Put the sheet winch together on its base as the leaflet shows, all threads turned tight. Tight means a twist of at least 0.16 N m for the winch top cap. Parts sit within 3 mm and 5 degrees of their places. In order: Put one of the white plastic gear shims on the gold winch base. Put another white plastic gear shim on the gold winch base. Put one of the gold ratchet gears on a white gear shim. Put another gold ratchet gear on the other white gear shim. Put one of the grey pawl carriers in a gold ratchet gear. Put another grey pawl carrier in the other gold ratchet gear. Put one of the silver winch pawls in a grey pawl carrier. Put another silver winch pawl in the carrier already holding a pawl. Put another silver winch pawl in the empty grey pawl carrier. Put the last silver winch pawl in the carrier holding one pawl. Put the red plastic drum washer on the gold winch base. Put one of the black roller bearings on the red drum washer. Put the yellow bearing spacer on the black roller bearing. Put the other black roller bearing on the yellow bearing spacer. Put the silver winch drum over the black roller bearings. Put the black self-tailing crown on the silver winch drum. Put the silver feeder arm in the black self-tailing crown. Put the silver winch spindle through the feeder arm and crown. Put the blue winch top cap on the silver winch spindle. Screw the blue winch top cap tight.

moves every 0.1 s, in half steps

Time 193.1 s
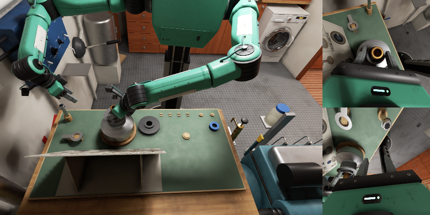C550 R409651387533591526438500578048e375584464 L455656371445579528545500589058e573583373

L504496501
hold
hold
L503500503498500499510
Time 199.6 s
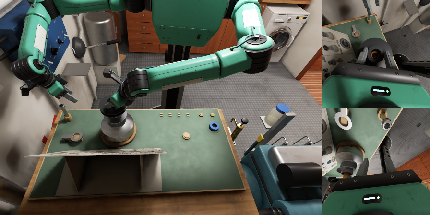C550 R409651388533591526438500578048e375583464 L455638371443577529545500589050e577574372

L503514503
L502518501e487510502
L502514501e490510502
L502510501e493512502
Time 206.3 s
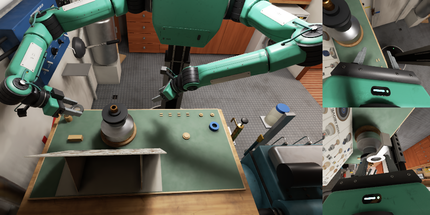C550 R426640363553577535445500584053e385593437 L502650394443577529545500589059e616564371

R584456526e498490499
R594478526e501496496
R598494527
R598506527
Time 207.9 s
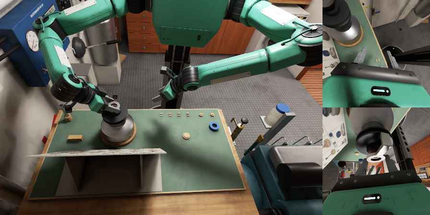C550 R459645372554577535446500584053e386597436 L502650394443577529545500589059e616564371

R503510503
R503514503
R502516501
R502516501
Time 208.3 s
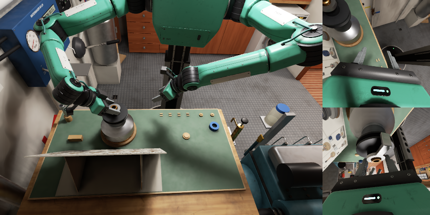C550 R459649371554577535446500584053e387598436 L502650394443577529545500589059e616564371

R503514503
R503508503
hold
hold
hold
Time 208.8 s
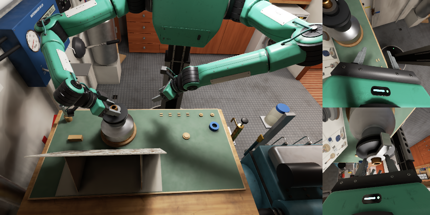C550 R459650372554577535446500584053e387599435 L502650394443577529545500589059e616564371

R502502504500500500519
hold
hold
hold
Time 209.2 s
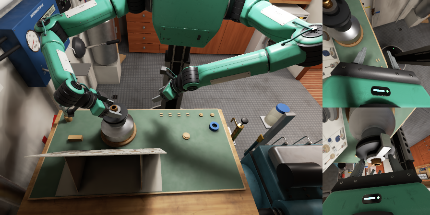C550 R459651372554577535446500584072e387599436 L502650394443577529545500589059e616564371

hold
hold
R490478494
R476462487
R457456492500496500500
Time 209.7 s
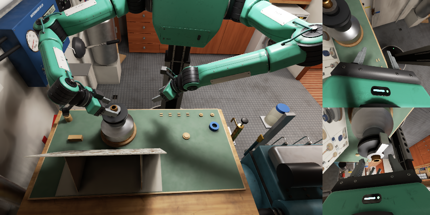C550 R455646370554577535445500584072e386598436 L502650394443577529545500589059e616564371

R436456503500490500500e490474505
R419464517500484500500e486472517
R404476528500478500466
R399486534500476500500
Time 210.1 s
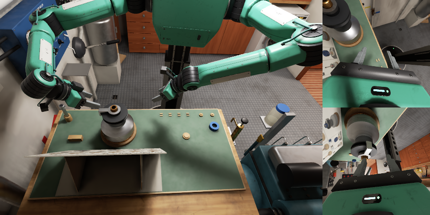C550 R436640374549577542435501576049e383592440 L502650394443577529545500589059e616564371

R396492534502476501500
R396498531502476501500
R396506531499476502500
R399522531499476502500
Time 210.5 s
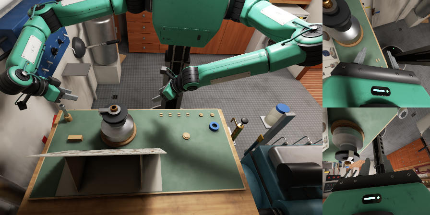C550 R412640380541577549422501563038e380590446 L502650394443577529545500589059e616564371

R406538529502476501500
R413554527502476501500
R424562524500476503500
R443556519500482503500e506510487
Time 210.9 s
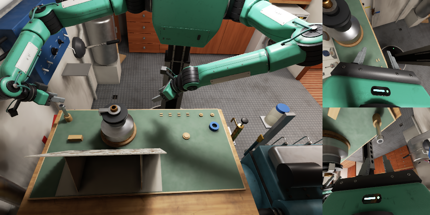C550 R395651385533576556413500550038e380592447 L502650394443577529545500589059e616564371

R464542514499488502500e505506488
R483522507499492502500
hold
hold
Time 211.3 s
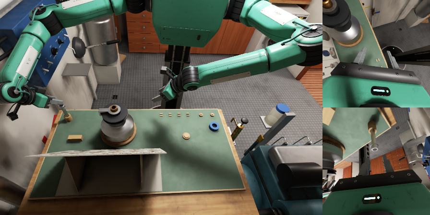C550 R390657386529577558411500545038e381592446 L502650394443577529545500589059e616564371

hold
hold
hold
R505512507
R508528512
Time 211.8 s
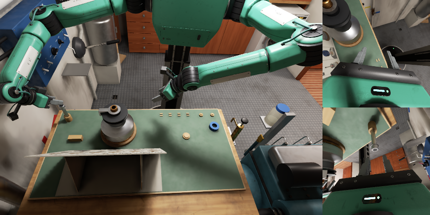C550 R390658387529577558411500545038e381592446 L502650394443577529545500589059e616564371

R508532512
R506530511
R505526507
R505520504
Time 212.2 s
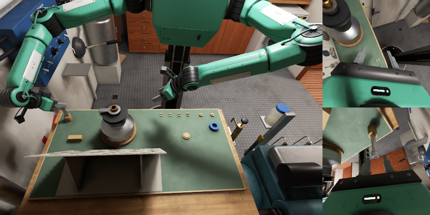C550 R391665388529577558411500545038e381595447 L502650394443577529545500589059e616564371

R503510503
hold
hold
R503498503500500500475
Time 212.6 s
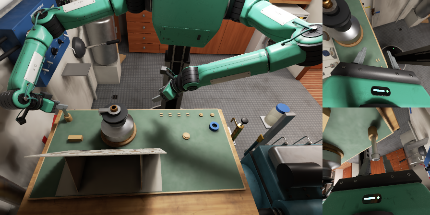C550 R391667389529577558411500545038e381595446 L502650394443577529545500589059e616564371

hold
hold
hold
R502494501
R502480501
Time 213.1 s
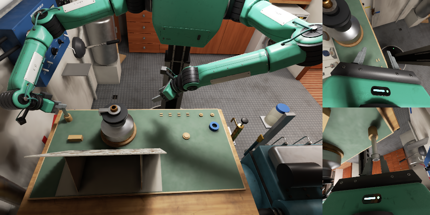C550 R391667388529576558410500545023e381595446 L502650394443577529545500589059e616564371

R503464503
R503454503
R503448503
R507434501500504500500
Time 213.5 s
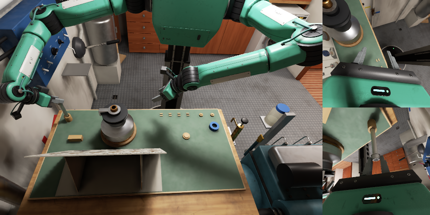C550 R391657388529577557411500545023e380592448 L502650394443577529545500589059e616564371

R513420501500508500500
R527408497500516500500e492466506
R542402494500524500500e492458503
R546400493500526500500e493462508
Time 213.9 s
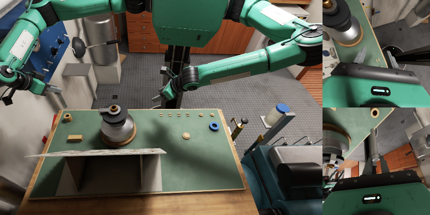C550 R397637387536577553418500557023e378585451 L502650394443577529545500589059e616564371

R549398492500528500500e495468506
R555402489501530498500e497476503
R562410487501532498500e498480506
R578428483498532499500
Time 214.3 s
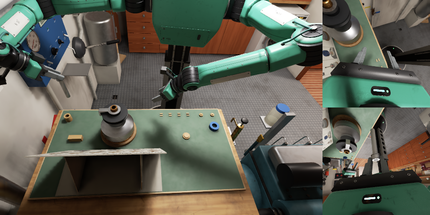C550 R410617384547577543433500574023e377578454 L502650394443577529545500589059e616564371

R592448480500532500500
R605468477501532498500
R607486474500532497500
R610498474498530499500
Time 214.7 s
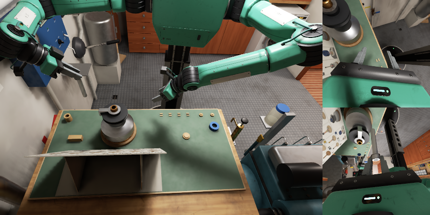C550 R432612378557577530453500588023e377578453 L502650394443577529545500589059e616564371

R609504476500530500500
R606506476500530500500e509504471
R600508476498528499500e509502471
R580508482498522499500e508502475
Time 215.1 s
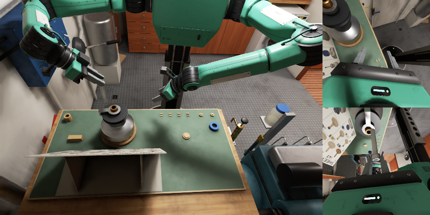C550 R454614373562577518472500596023e378579448 L502650394443577529545500589059e616564371

R557508489500514500500
R531504495500508500500
hold
hold
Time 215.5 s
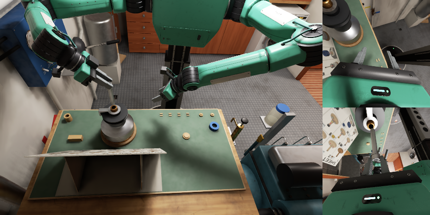C550 R459615372563577515477500597023e379579445 L502650394443577529545500589059e616564371

hold
hold
hold
R504498501
R504498501
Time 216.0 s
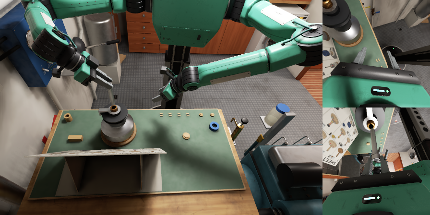C550 R459615372563577515477500597023e379579445 L502650394443577529545500589059e616564371

hold
hold
R503508500
R503518497
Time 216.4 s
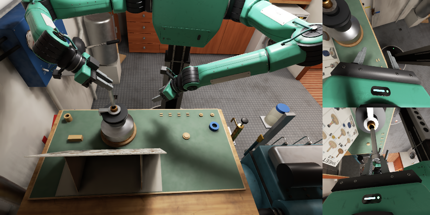C550 R460617371563577515477500597023e379580445 L502650394443577529545500589059e616564371

R503516500
R502512501
R502520501
R503532503
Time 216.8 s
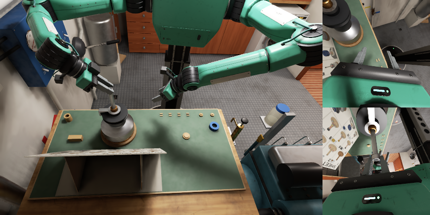C550 R459622371563577515477500597023e380581444 L502650394443577529545500589059e616564371

R503546503
R503554503
R503556503
R502556501
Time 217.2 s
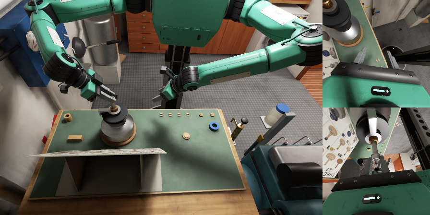C550 R460633371563576515477500597023e380585445 L502650394443577529545500589059e616564371

R502550501
R503542503
R503530503
R503520503
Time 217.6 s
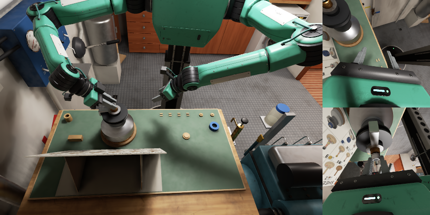C550 R459643371563577515477500597023e381588444 L502650394443577529545500589059e616564371

R503508503
hold
hold
R503502503500500500510
R503502503500500500508
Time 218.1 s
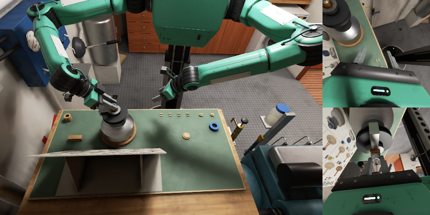C550 R459644371563576515477500597026e381589444 L502650394443577529545500589059e616564371

hold
hold
R500494503 L506496505
R490480499 L525492508
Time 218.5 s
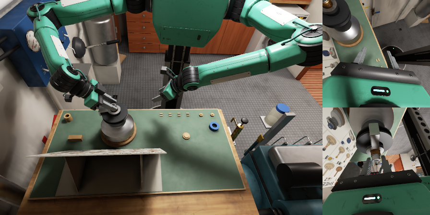C550 R459644371563576515477500597031e381589444 L503650394443577529545500589059e616564371

R484466497 L546486511
R506458500499500502500e502482489 L573478516
R538460502500498503500 L594472521
R573472508500498503500 L599470523
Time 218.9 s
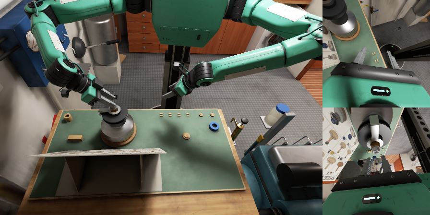C550 R461636370562577515476500597031e381585443 L517645397443577529545500590059e631560376

R596486512497498503533 L599472523e601488546
R604492511 L599472523e603492555
R601492512500498503500 L599472523e609498566
R603494513 L599470523e606504577
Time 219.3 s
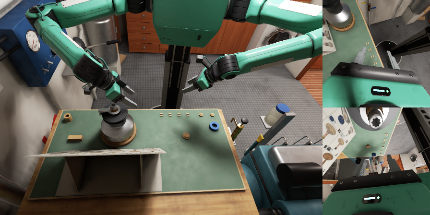C550 R480635372561578515475500597063e386587432 L536640401442577528545500590059e655558388

R604496511499500502500 L599470523e605504587
R604496511497498503500 L601470524e604508599
R603496513 L599472523e594514606
R604498514499498502500 L599472523e591520617
